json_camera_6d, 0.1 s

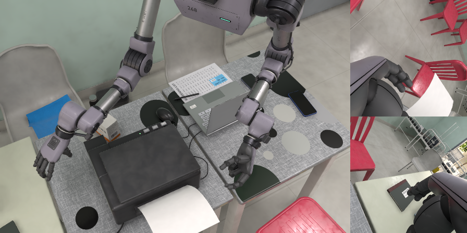R -426 179 1330, -17 60 78, -55 60 -58, 96, tips 15 -12 123, 26 105 124, 5 106 125, -16 106 122, -40 102 103. L 175 204 1240, -86 43 -28, -32 -88 -36, 62, tips 15 -8 124, 24 -85 125, 5 -85 125, -11 -40 66, -27 -37 59. Base. Camera 1398, -2 -62 -78
{"right": {"position": [-0.426, 0.179, 1.330], "rotation": [0.820, 0.524, -0.232, -0.548, 0.601, -0.582], "gripper": 0.096, "thumb": [0.015, -0.012, 0.123], "index": [0.026, 0.105, 0.124], "middle": [0.005, 0.106, 0.125], "ring": [-0.016, 0.106, 0.122], "little": [-0.040, 0.102, 0.103]}, "left": {"position": [0.175, 0.204, 1.240], "rotation": [0.399, 0.221, -0.890, -0.319, -0.876, -0.361], "gripper": 0.062, "thumb": [0.015, -0.008, 0.124], "index": [0.024, -0.085, 0.125], "middle": [0.005, -0.085, 0.125], "ring": [-0.011, -0.040, 0.066], "little": [-0.027, -0.037, 0.059]}, "base": [0.000, 0.000, 0.000]}

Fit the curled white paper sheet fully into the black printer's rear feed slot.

{"done": true}
